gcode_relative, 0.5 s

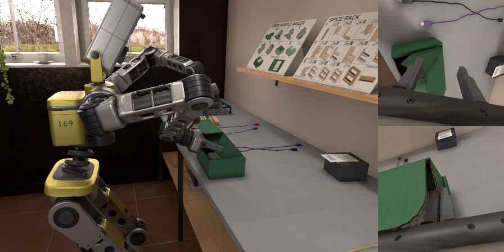R 468 -88 126, 93 -3 -36, -4 -100 -3, 2. L 511 124 210, 41 -13 -90, 85 -32 43, 61. Base. Camera 141 -1064 511, 20 94 -28, 98 -21 1

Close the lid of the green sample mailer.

T1 G91 G1 X0.0 Y0.0 Z0.0 A0.0 B0.0 C0.0 S0.0
T2 G91 G1 X48.9 Y-60.1 Z-33.0 A20.1 B11.2 C-47.5 S70.2
